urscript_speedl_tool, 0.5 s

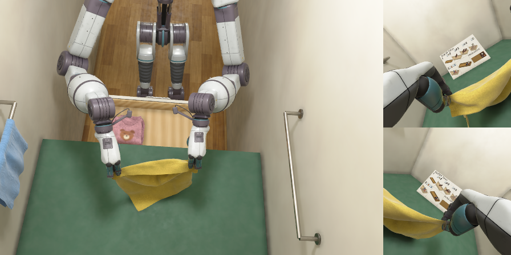R -149 1332 483, 5 95 -29, 16 -30 -94, 0, tips 22 48 154, 32 66 155, 6 63 153. L 151 1332 522, 1 95 -30, -3 30 95, 0, tips 18 -46 151, 28 -61 154, 6 -56 152. Base. Camera 2385, 10 88 46, 99 -11 0

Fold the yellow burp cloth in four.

speedl(in_tool([0.018, 0.145, -0.059, -0.14, 0.07, -0.18]), a=5) # right
rq_move(255) # right
set_thumb([0.000, 0.000, 0.000]) # right
set_index([0.000, 0.000, 0.000]) # right
set_middle([0.000, 0.000, 0.000]) # right
speedl(in_tool([-0.024, -0.079, -0.081, 0.14, -0.05, -0.17]), a=5) # left
rq_move(255) # left
set_thumb([0.000, 0.000, 0.000]) # left
set_index([0.000, 0.000, 0.000]) # left
set_middle([0.000, 0.000, 0.000]) # left
set_base([0.000, 0.000, 0.000])
